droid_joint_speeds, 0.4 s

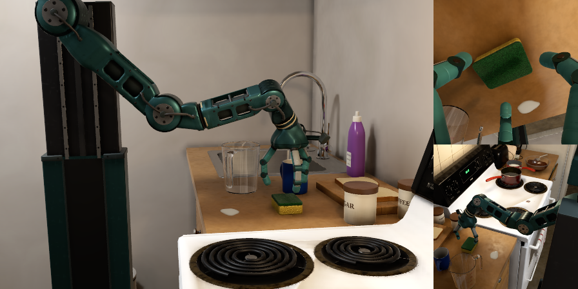R joints -83 39 67 25 -75 140, 104 561 993, 0 0 -100, 54 -84 0, 99, tips 0 -58 152, 50 29 152, -50 29 152. Torso joints 793. Camera 1298 249 1297, -98 10 -16, 10 99 -2

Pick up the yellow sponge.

[0.00, -0.06, -0.24, 0.04, 0.27, -0.14, 0.33, 0.000, 0.000, 0.000, 0.000, 0.000, 0.000, 0.000, 0.000, 0.000, 0.000]
